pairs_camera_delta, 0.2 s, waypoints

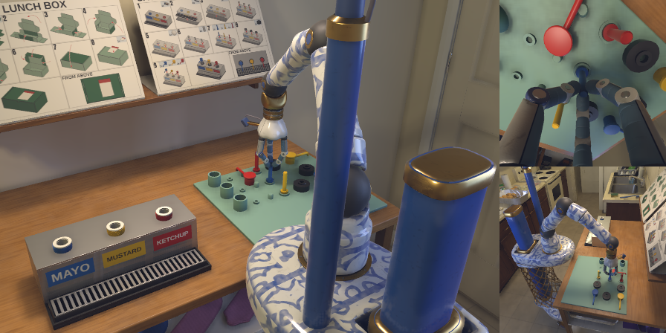R 65 -15 1517, -2 88 48, 82 -26 51, 8, tips 0 -12 147, 11 6 147, -10 6 147. Base. Camera 790, 2 -88 -47

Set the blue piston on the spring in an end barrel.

position x=+0 y=-2 z=-1 grip=-8 thumb thumb_x=+0 thumb_y=+9 thumb_z=-4 index index_x=-11 index_y=-6 index_z=-6 middle middle_x=+12 middle_y=-7 middle_z=-7 | base forward=+0 left=+0 turn_left=+0.0
